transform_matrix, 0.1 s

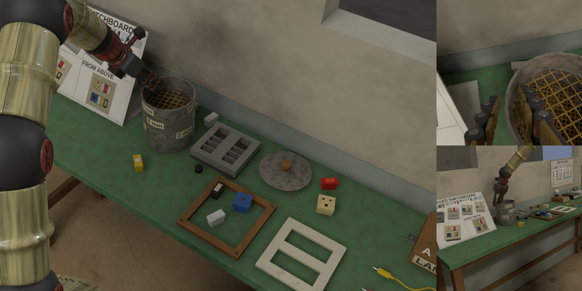R 694 442 171, 59 0 -80, -3 -100 -2, 25. Camera -44 -421 1056, 55 44 -71, 67 -75 5
matrix: 0.804 -0.029 0.594 0.694 -0.033 -0.999 -0.005 0.442 0.594 -0.016 -0.804 0.171; gripper: 0.025

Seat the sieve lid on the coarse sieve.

matrix: 0.805 -0.034 0.592 0.695 -0.036 -0.999 -0.008 0.440 0.592 -0.015 -0.806 0.202; gripper: 0.043
